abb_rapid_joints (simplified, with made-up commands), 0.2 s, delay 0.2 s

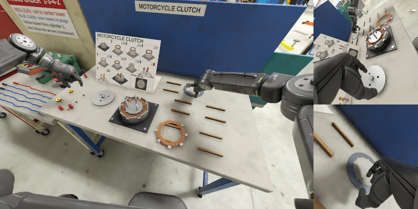R joints 96 27 -121 73 66 -43 69, 675 -164 19, 0 0 -100, 100 -6 0, 18, tips 14 18 90, 14 61 92, 5 36 63, -8 34 55, -18 33 50. L joints 109 64 -116 59 138 -81 -84, 531 442 152, 0 0 -100, -30 95 0, 27, tips 13 -12 105, 13 -66 105, 5 -36 62, -8 -34 56, -18 -33 50. Torso joints 691. Base. Camera 133 10 509, 66 7 -75, 10 -99 0
T_ROB_R: MoveAbsJ [96.1,26.9,-121.5,73.1,66.1,-42.9,68.8], v10, fine, tool0;
T_ROB_R: g_MoveTo 17.8;
T_ROB_R: Set_thumb [13.6,18.1,90.5];
T_ROB_R: Set_index [13.7,60.7,91.6];
T_ROB_R: Set_middle [5.4,36.2,62.6];
T_ROB_R: Set_ring [-8.5,34.0,55.4];
T_ROB_R: Set_little [-18.1,33.1,50.0];
T_ROB_L: MoveAbsJ [109.4,63.8,-116.4,59.3,138.4,-80.9,-83.7], v10, fine, tool0;
T_ROB_L: g_MoveTo 26.7;
T_ROB_L: Set_thumb [12.9,-12.0,104.6];
T_ROB_L: Set_index [12.9,-66.4,105.5];
T_ROB_L: Set_middle [5.3,-36.3,62.2];
T_ROB_L: Set_ring [-8.1,-34.1,55.7];
T_ROB_L: Set_little [-18.3,-33.0,49.5];
Set_torso [690.7];
Set_base [0.0,0.0,0.0];

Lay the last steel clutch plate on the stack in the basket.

T_ROB_R: MoveAbsJ [95.9,26.0,-121.5,73.1,64.7,-44.9,72.6], v20, fine, tool0;
T_ROB_R: g_MoveTo 18.0;
T_ROB_R: Set_thumb [13.6,17.9,90.5];
T_ROB_R: Set_index [13.5,60.7,91.5];
T_ROB_R: Set_middle [5.4,36.2,62.7];
T_ROB_R: Set_ring [-8.3,33.8,54.7];
T_ROB_R: Set_little [-17.5,33.2,49.2];
T_ROB_L: g_MoveTo 26.3;
T_ROB_L: Set_thumb [13.4,-12.1,104.6];
T_ROB_L: Set_index [12.9,-66.1,105.5];
T_ROB_L: Set_middle [5.2,-36.4,61.9];
T_ROB_L: Set_ring [-8.1,-34.1,54.9];
T_ROB_L: Set_little [-18.1,-33.0,49.6];
Set_base [0.0,0.2,0.0];
